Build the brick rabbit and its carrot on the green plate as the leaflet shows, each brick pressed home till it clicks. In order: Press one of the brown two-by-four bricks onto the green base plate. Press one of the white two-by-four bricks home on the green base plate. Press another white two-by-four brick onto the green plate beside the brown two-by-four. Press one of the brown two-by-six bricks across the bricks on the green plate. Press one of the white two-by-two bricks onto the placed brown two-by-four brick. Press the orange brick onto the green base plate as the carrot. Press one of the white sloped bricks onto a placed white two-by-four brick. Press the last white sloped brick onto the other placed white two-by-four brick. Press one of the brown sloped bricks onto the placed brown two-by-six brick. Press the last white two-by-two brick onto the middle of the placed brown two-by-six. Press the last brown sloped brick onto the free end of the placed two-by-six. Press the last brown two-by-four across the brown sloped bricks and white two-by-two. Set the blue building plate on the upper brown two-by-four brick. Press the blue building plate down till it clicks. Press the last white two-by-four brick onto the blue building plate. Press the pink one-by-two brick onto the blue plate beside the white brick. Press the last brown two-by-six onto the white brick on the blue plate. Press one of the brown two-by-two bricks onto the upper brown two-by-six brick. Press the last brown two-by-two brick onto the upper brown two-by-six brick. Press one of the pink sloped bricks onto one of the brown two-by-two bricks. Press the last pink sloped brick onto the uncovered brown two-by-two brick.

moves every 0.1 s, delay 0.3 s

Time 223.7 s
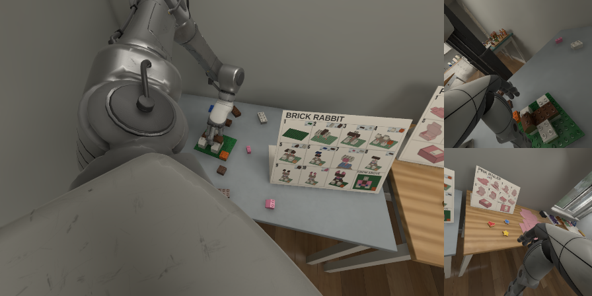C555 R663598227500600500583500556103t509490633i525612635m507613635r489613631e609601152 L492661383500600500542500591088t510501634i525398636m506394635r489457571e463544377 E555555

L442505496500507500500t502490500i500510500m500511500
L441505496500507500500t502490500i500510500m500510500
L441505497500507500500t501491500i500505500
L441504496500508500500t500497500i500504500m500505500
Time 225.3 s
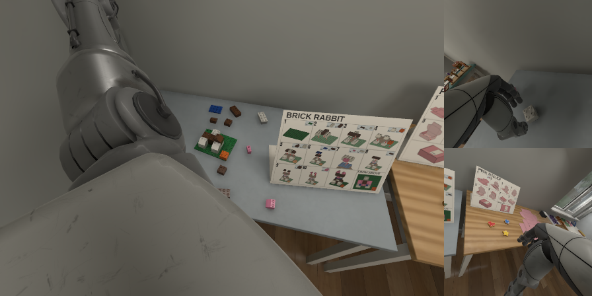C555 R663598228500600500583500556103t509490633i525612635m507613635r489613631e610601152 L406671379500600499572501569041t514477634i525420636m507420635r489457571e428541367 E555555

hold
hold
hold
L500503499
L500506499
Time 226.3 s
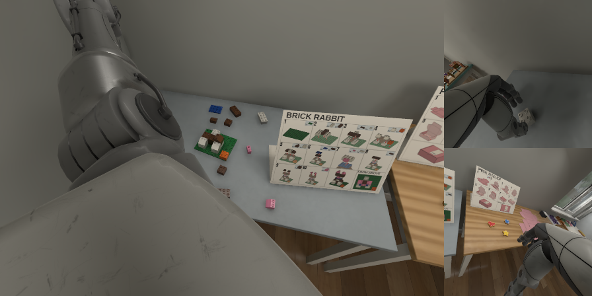C555 R663598228500600500583500556103t509490633i525612635m507613635r489613631e610601152 L404675379500600500573500568041t514478634i525420636m507420635r489457571e428545367 E555555

L500504499
hold
L500500499
hold
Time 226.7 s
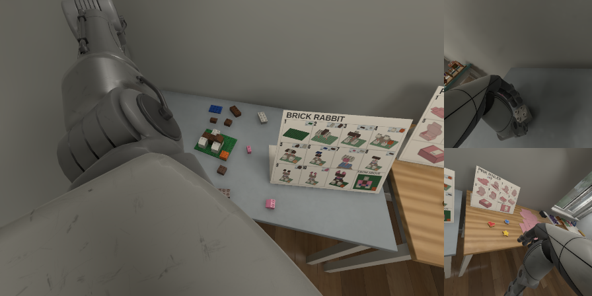C555 R663598228500600500583500556103t509490633i525612635m507613635r489613631e610601152 L405680379500600500573500568041t514478634i525420636m507420635r489457571e429549367 E555555

hold
Lt500499500i500502500m500501500
Lt501496500i500505500m500504500
Li500505500m500504500
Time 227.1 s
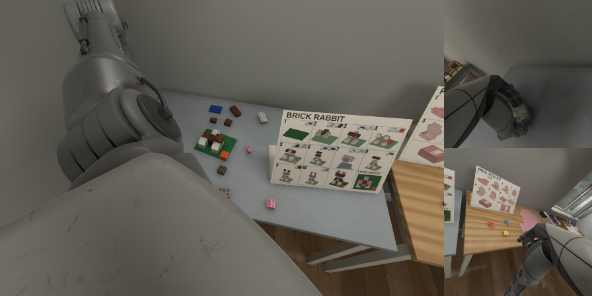C555 R663598228500600500583500556103t509490633i525612635m507613635r489613631e610601152 L405680379500600500573500568041t514478634i525420636m507421635r489457571e429550368 E555555

Lt501496500i500505500m500504500
Lt500497500i500505500m500504500
Lt500497500i500505500m500504500
Lt500500501i500501500m500504500
Lt500501500m500505500
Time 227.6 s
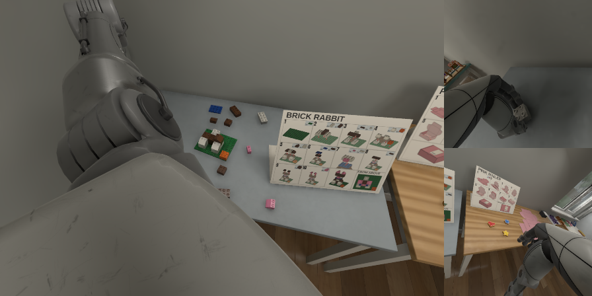C555 R663598228500600500583500556103t509490633i525612635m507613635r489613631e610601152 L405680379500600500573500568031t515474634i525426636m507425635r489457571e429550368 E555555

Lt501484496i499509498m499506498r500500498
Lt504466488i498518495m499513494r500500497
Lt506454479i497523491m499519490r500500497
L499500498t505456480r500500497
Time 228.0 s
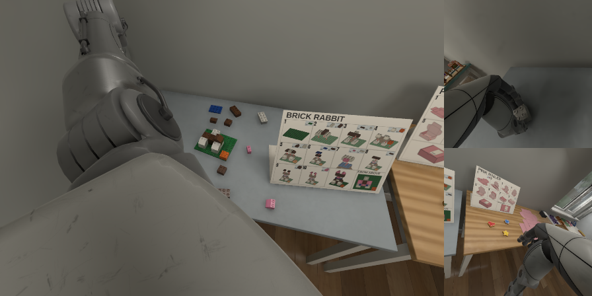C555 R663598228500600500583500556103t509490633i525612635m507613635r489613631e610601152 L405680379500600500573500568028t515473634i525429635m507429635r489457571e429550368 E555555

Lt505456480i497524491m499520491r500500497
L500500498t505456480r500500497
Lt505456480r500499497
Lt505456479r500499497
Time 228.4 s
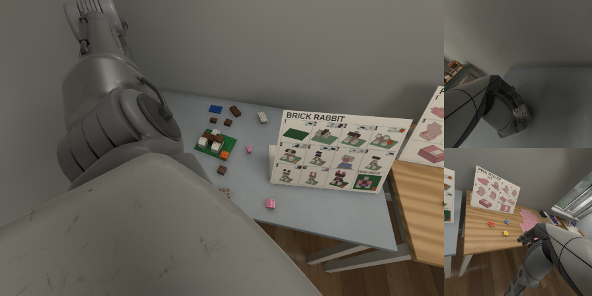C555 R663598228500600500583500556103t509490633i525612635m507613635r489613631e610601152 L404681379500600500573500568025t515471634i526430635m507430635r489457567e429550368 E555555

L500499500t506456479r500499497
L500496500t506456479r500499497
L500493499t505456480
L504488499500499500500t505456480r500499499
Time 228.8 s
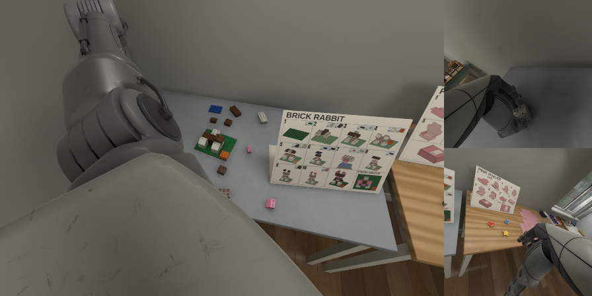C555 R663598228500600500583500556103t509490633i525612635m507613635r489613631e610601152 L404681379500600500573500568025t515471634i527430635m507430635r489456563e429550368 E555555

L510484500500498500500t506456480r500498499
L521483502500497500500t506456479m498521490
L532484502500496500500t506456479
L543487503500494500500t506456479
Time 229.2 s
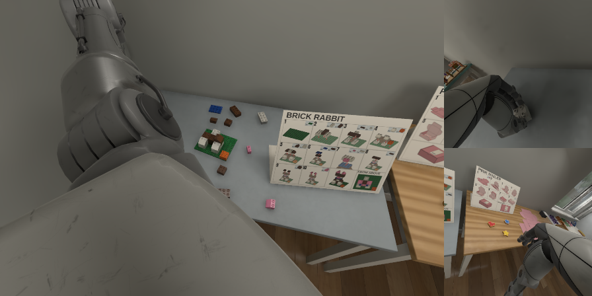C555 R663598228500600500583500556103t509490633i525612635m507613635r489613631e610601152 L406677379500600500573500568025t515471634i527430636m507429635r489454561e429548367 E555555

Re500500502 L550489504500493500500t506456479e517496508
L554491504500493500500t506456479
L554491505500493500500t506456479
L553491504500492500500t506456479
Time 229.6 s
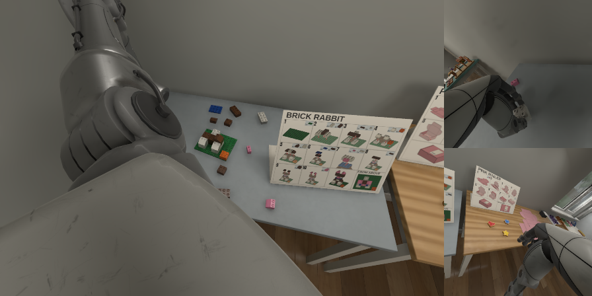C555 R663598228500600500583500556103t509490633i525612635m507613635r489613631e610601152 L420672380500600500568500573025t515471634i527430636m506430635r489453560e430543368 E555555

L554490504500492500500t506456479i495524490
L553490504500493500500t506456479
L553490505500493499500t505456479
L553491504500493499500t505456480
